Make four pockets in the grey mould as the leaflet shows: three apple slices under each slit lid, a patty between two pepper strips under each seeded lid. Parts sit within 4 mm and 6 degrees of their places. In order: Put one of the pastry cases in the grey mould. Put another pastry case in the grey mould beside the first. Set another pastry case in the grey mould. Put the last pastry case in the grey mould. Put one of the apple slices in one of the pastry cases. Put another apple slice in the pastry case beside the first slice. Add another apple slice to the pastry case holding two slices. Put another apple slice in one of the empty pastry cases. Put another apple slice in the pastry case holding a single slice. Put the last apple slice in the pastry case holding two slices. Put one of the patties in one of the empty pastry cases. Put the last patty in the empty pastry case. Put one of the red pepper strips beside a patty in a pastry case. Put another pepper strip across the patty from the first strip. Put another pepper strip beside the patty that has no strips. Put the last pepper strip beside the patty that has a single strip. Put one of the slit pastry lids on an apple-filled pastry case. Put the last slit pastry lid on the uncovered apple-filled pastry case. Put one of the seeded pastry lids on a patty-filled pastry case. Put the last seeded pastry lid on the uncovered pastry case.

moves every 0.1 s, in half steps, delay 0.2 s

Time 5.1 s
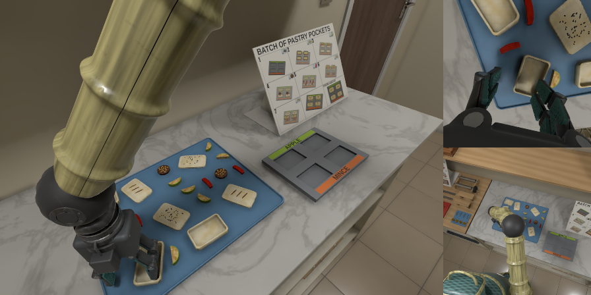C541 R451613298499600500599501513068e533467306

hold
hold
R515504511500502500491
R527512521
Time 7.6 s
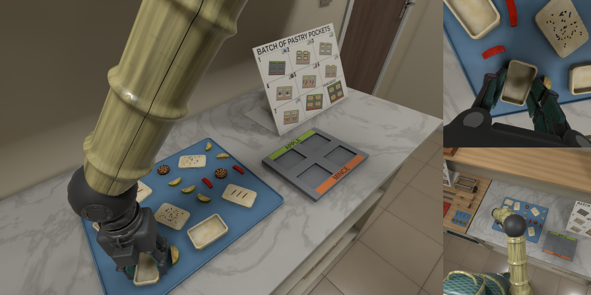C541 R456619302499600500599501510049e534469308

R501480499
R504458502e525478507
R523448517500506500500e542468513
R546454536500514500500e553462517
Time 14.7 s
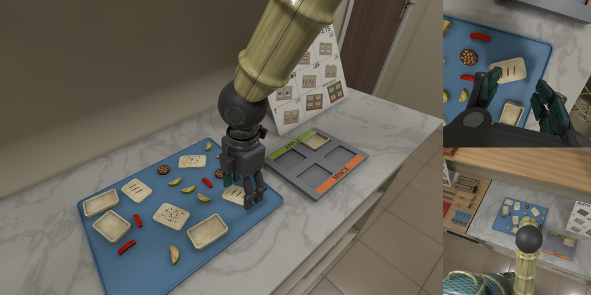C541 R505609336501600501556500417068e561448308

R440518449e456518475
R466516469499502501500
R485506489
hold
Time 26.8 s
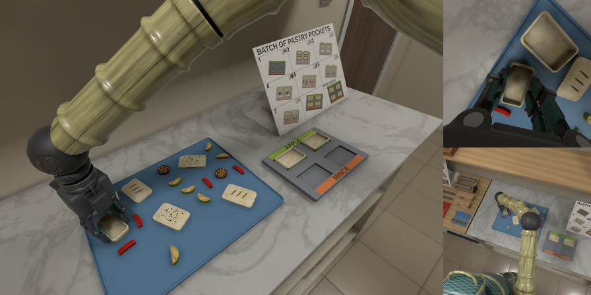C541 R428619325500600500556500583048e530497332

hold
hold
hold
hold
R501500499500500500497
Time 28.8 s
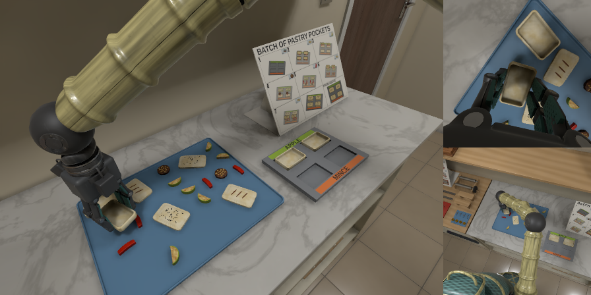C541 R437608327499600500550500587050e538490335

R624498541499472499500e601472551
R624500541500472497500e604478549
R621500541500472497500e605482545
R624500541500472497500e608484542
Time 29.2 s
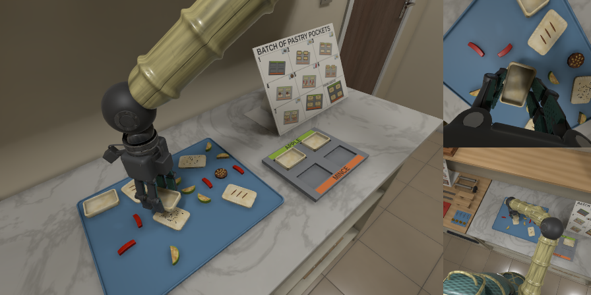C541 R462606336499600500532500595050e559481346

R624498541499472499500e613488538
R624500541500474500500e616492535
R623500543501474499500e619498533
R621500541500472497500e619502527
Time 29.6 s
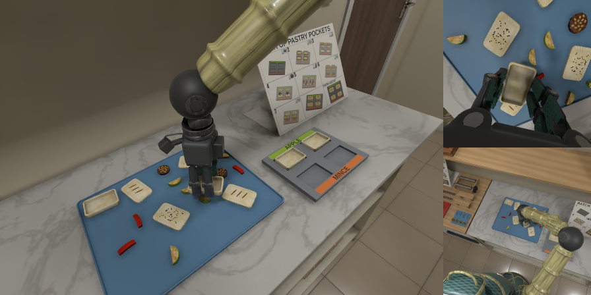C541 R489606345499600500511500599050e583478355

R623500543500472497500e625506521
R624500541500472497500e628510516
R624500541501472499500e631514510
R624500541501474499500e636518504
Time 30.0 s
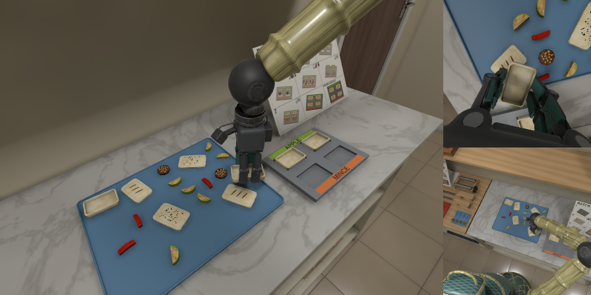C541 R515606354499600500491500600050e610478361

R621500541500474497500e636524498
R623500543500472497500e638530491
R623500543500472497500e640534484
R624500541500474497500e638540477
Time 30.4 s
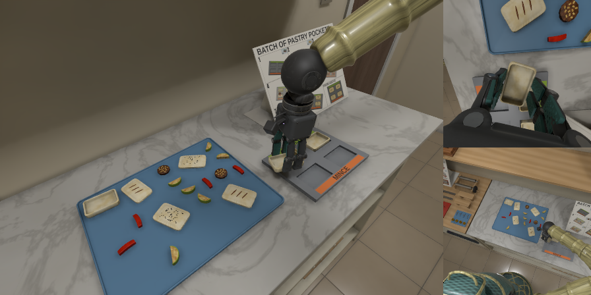C541 R542606362499600500471500596050e640482362

R621502541501474499500e637548470
R617506540501472499500e630556465
R609514536500474497500e616560464
R582524528500480497500e580550475
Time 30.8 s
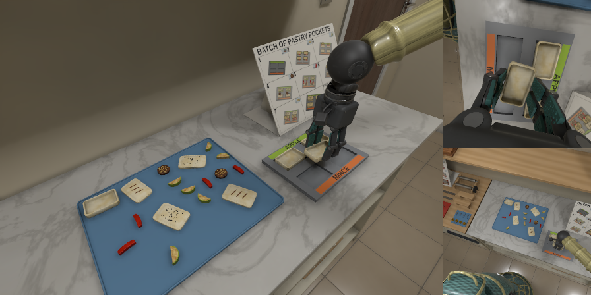C541 R568607371499600500452499588050e671491357

R553528520502488496500e546536488
R525520510502494496500e519518497
Re500502500
hold
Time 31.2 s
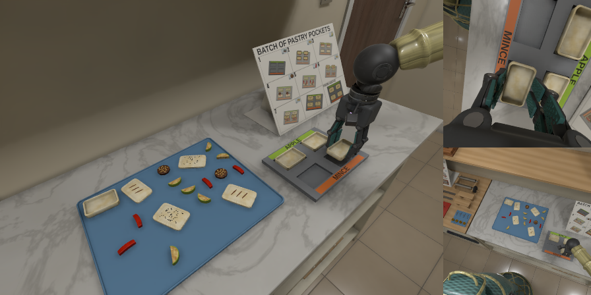C541 R584612376499600500441500580050e690503351

hold
R500514500
R499526499
R497526500
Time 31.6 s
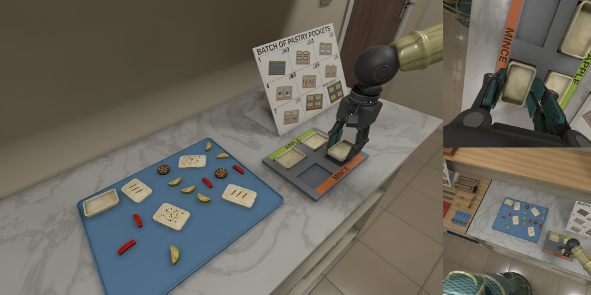C541 R584612377500600500440500580050e690503351

R497516500
R499506499
R500502497
hold
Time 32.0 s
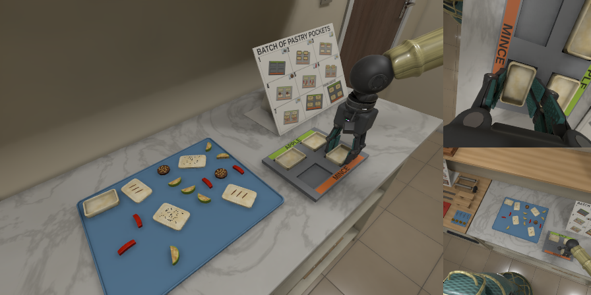C541 R584617377500600500440500580050e688504353

R500500500
R500500500500500500518
hold
hold
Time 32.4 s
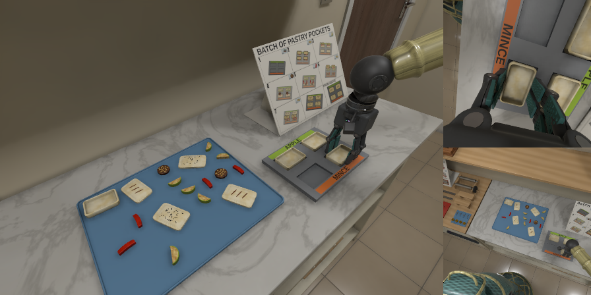C541 R584617377500600500440500580050e688504353

hold
R499496499
R499484499
R494470497
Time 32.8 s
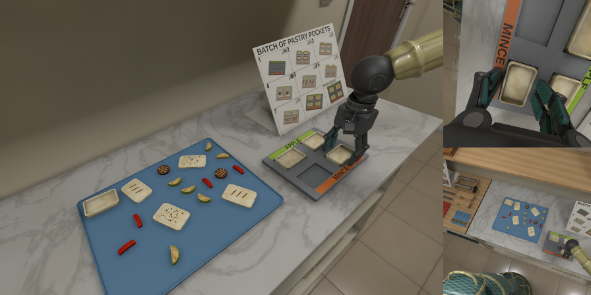C541 R584617377500600500440500580068e688504353

R469462493e479478503
R437466487e442462520
R405478481500502500500e404450534
R386488476e378448538
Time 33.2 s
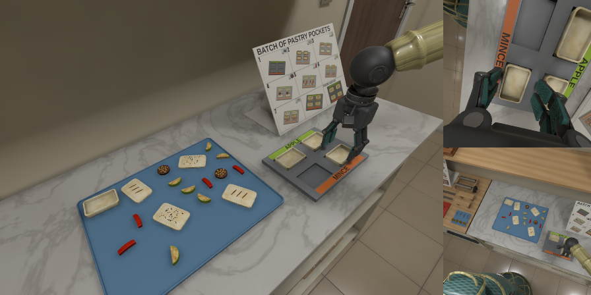C541 R580611376500600500440500580068e687501353

R379494474e369456538
R378498476499502501500e368466533
R379500475e371476528
R377500474500502503500e373482521
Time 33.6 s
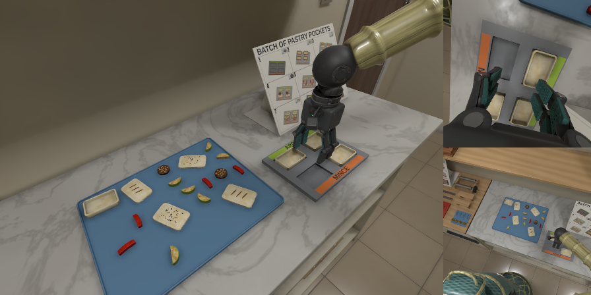C541 R556609371501600500441500581068e662490360

R377498474501502501500e376486515
R377498474501502501500e379492510
R378500476500502503500e384498506
R378500476500502503500e385502502
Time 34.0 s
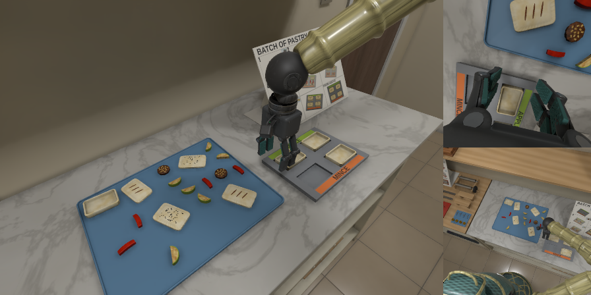C541 R530609365501600500443500582068e633486365

R378498476500502503500e387504497
R378498476e388508493
R378500476501502501500e390512489
R378500476501504501500e392518485
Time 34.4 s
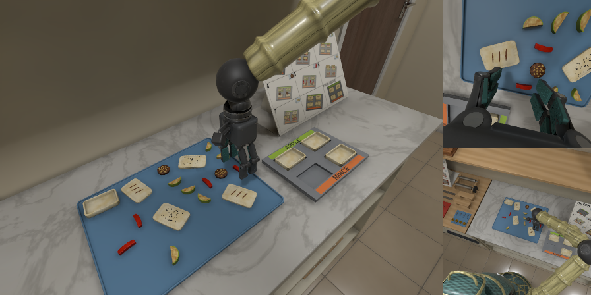C541 R503609360501600500444500583068e607486365

R379500477
R379498477500502503500
R379498477500502503500e399526475
R378500476e401534474
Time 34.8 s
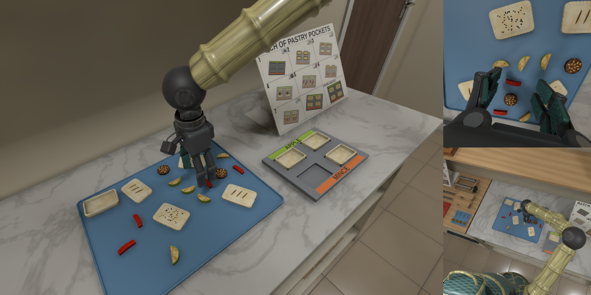C541 R477609355501600500445500584068e583489362

R378500476501502501500e401536468
R379500477501502501500e401538463
R379498477501502501500e403540459
R379500477501504501500e404544454
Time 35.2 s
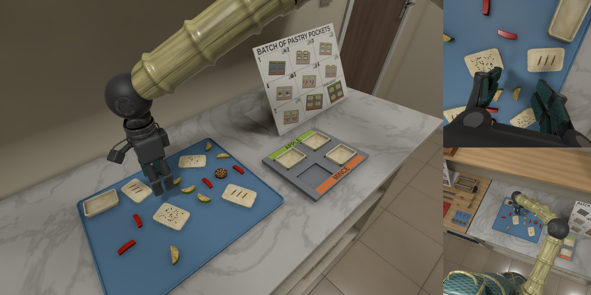C541 R451609349501600500446501584068e561496356

R382504477e406548450
R390508481e413552449
R414512486
R442516490
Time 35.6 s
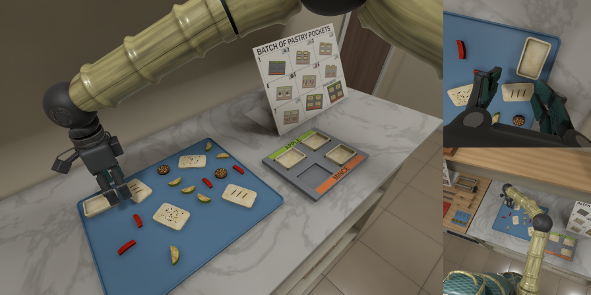C541 R426609344501600500448501585068e540506346

R473512497
hold
R500498503500502503500
hold
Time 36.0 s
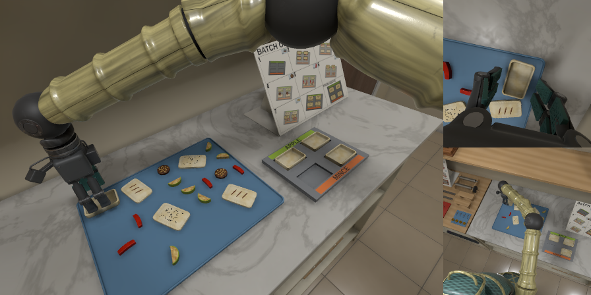C541 R415612342501600500448501585068e528514339

R500502503
R500516500
R499528499
R499530499
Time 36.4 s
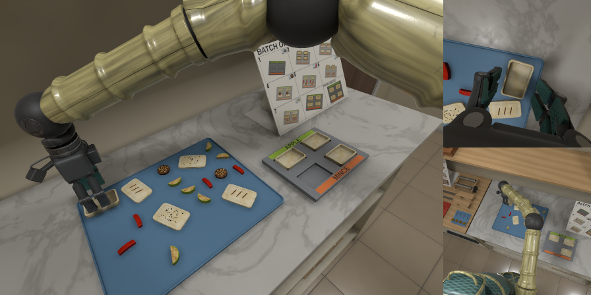C541 R415613342500600500449500586068e529514339

R500522500
R501512501
R501506501
hold
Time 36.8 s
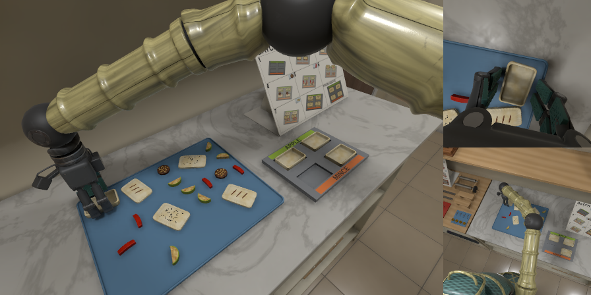C541 R415618342500600500448500586068e527517339

hold
hold
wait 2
R499500499501500499484
hold
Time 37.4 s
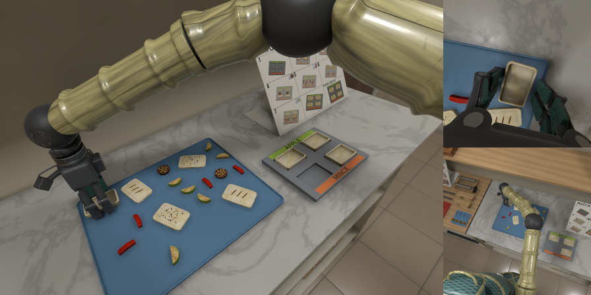C541 R415619342500600500449500586068e527517339

hold
hold
hold
hold
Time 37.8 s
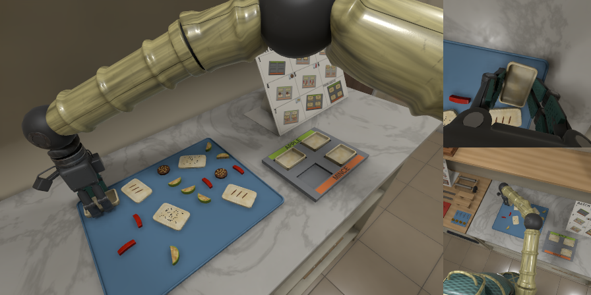C541 R415619342500600500449500586053e527517339

R500500500500500500494
hold
hold
hold
R500502500500500500490
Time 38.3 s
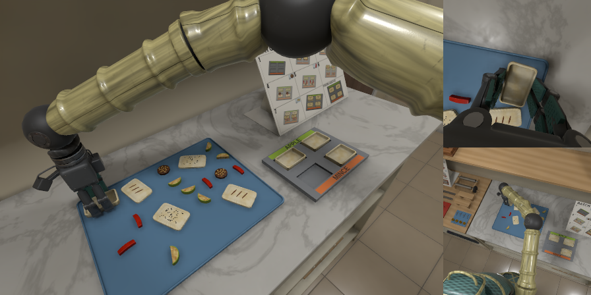C541 R415619342500600500449500586051e527517339

hold
R500502500500500500505
hold
R500500500500500500505
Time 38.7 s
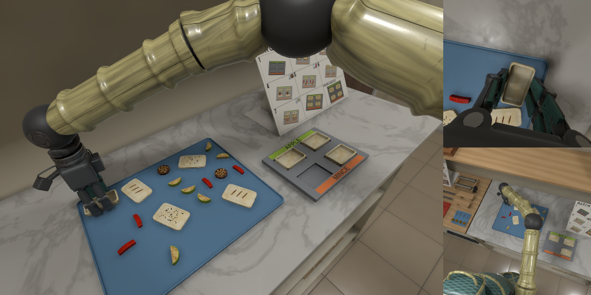C541 R415619342500600500449500586045e527517339

hold
R501498499
hold
hold
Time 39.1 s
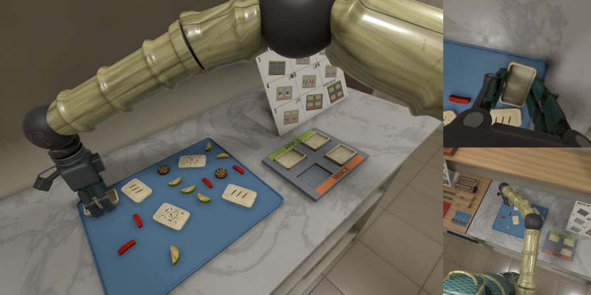C541 R415619342500600500448500586050e527517339

hold
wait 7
R500478500e507494505
R504456499
R527446503
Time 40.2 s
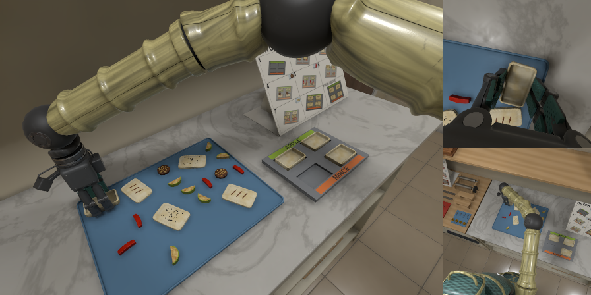C541 R415619342500600500449500586050e527517339

R556450505
R587464510499498501500
R611480512e595438551
R625492513499498499500e601446551
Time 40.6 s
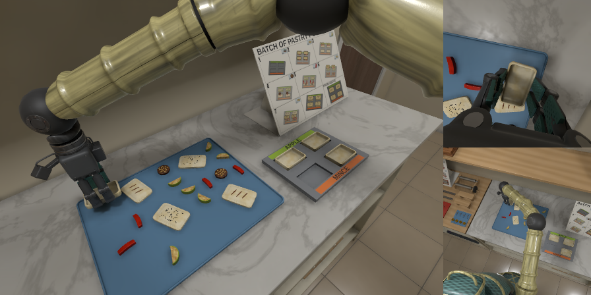C541 R421609343500600501448500586050e534509342

R627498514e601452546
R625500513499496499500e600458542
R625500513e602462537
R628500513499498499500e602464532
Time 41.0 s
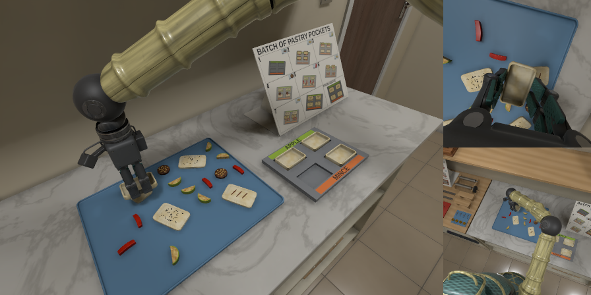C541 R446607346499600501447499585050e555496352

R627500515500498497500e602468526
R625500513500498497500e602472523
R625502513499498499500e607476522
R625500513499496499500e608480518
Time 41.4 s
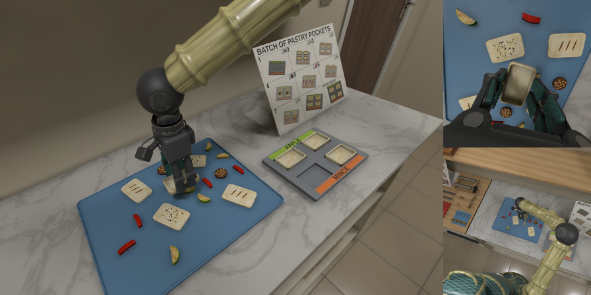C541 R473606349499600501446499584050e577488359

R625500513e610484514
R625502513e611488510
R625502513500498497500e614490507
R625500513e619494503
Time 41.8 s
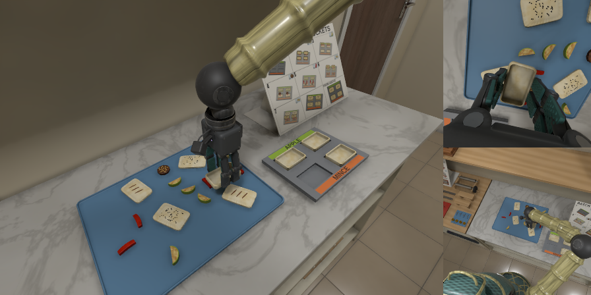C541 R500606352499600501444499583050e601483363

R625500513499496499500e622500497
R625502513e626506493
R625502513500498497500e628510489
R621508514500498497500e622518486
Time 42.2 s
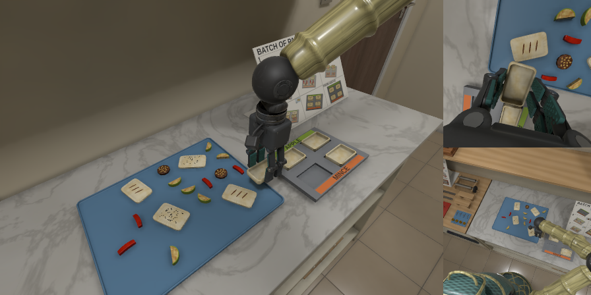C541 R527606354499600500442499582050e627481363

R611516512e613524484
R583524508500498497500e580526490
R554528505
R524520503
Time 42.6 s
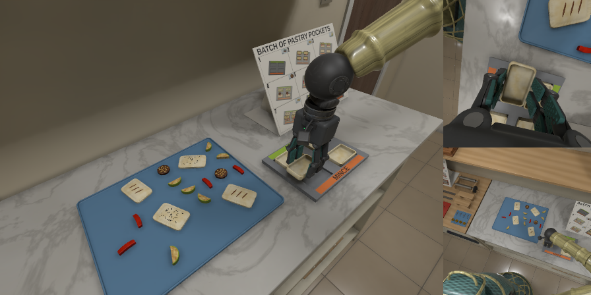C541 R552608357499600500441499581050e654485360

R506508500
hold
hold
R500512500
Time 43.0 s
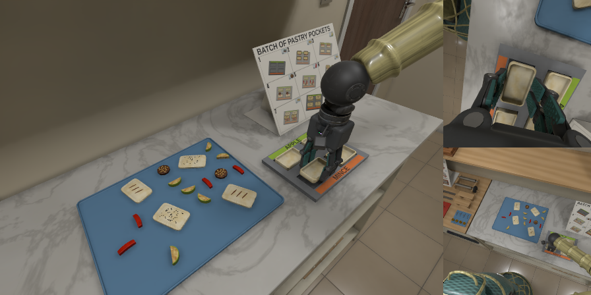C541 R559612358500600500440500580050e660488360

R500526500
R500526500
R500516500
hold
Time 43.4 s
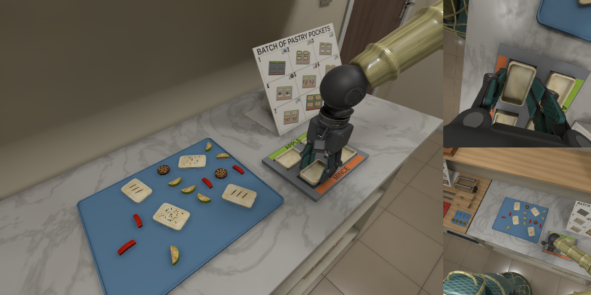C541 R560615358500600500440500580050e659489361

hold
R499500499500500500512
hold
hold
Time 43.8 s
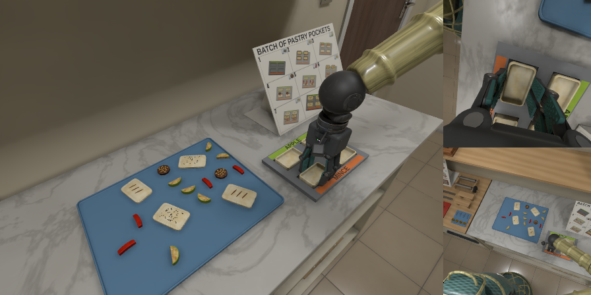C541 R560617358500600500440500580050e658489361

hold
hold
R500488500
R499474501
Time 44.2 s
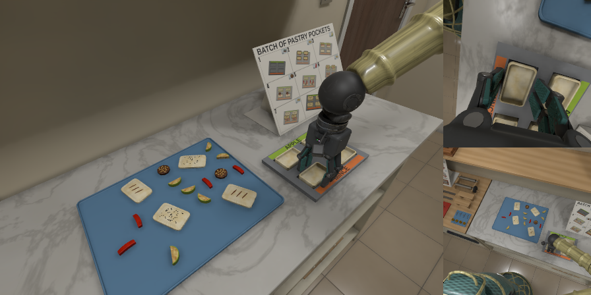C541 R559617358500600500440500580062e657489362

R481464506500504500500e497490494
R457464515500512500500e472486501
R429474526500518500500e436482510
R409486534500524500500e409482515
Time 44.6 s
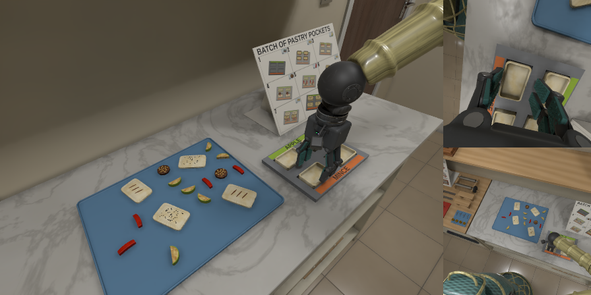C541 R557611359500600500442500582062e658488360

R402494538500526500500e399488516
R399498540500526500500e399494516
R400498539500528500500e402500514
R400500539501528501500e405504511
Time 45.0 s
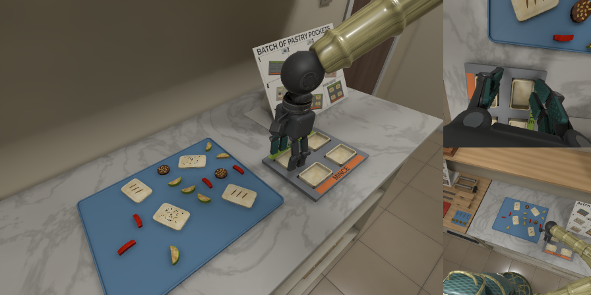C541 R538609367500600500458500591062e641484363

R399500541501526501500e408508508
R398500539500526503500e408510506
R402502538500528503500e411514503
R406506537501528501500e412518502
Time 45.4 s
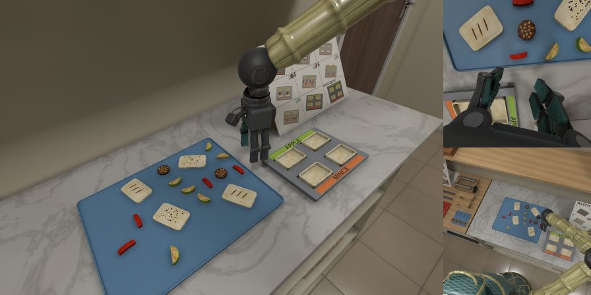C541 R516609375501600500477500597062e619485366

R425512530501522501500
R445516523501514501500
R471512513501508501500
R488504505
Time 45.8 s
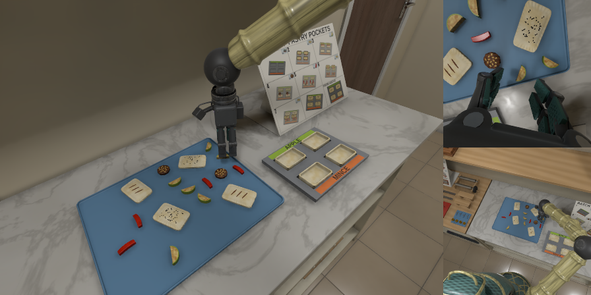C541 R498610382501600499495501600062e601489366

hold
hold
hold
hold
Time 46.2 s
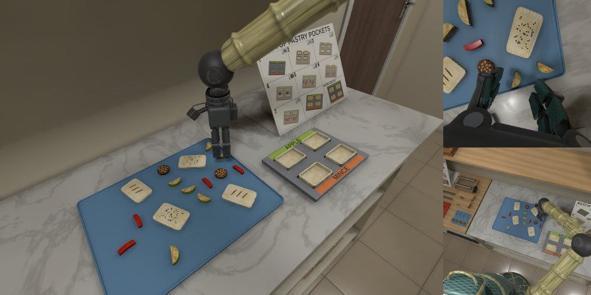C541 R495611384500600500497500600062e596490366

hold
R501500499
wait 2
R501504501500500500467
R503510500
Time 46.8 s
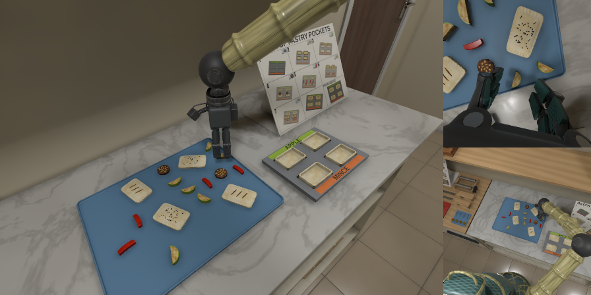C541 R495612384500600500497500600062e596490366

R503524500
R503532500
R500530500e494518508
R500520500
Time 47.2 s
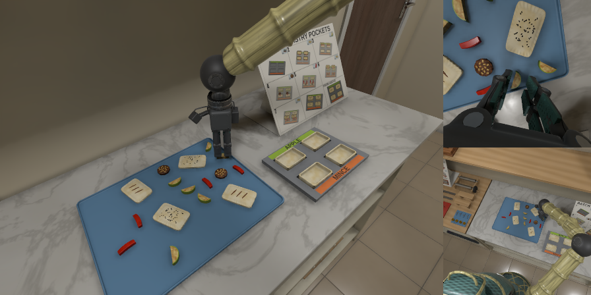C541 R496615384500600500497500600030e596491367

R500510500
hold
hold
hold
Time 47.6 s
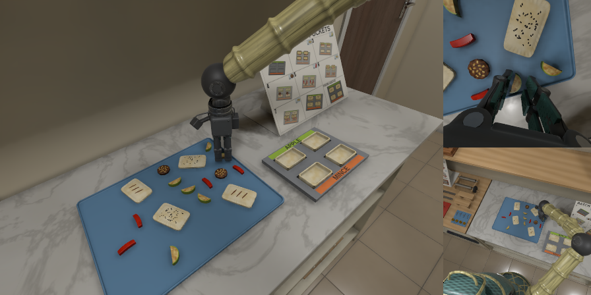C541 R496619384500600500497500600029e595494368

R500500500500500500485
hold
hold
hold
R501496499
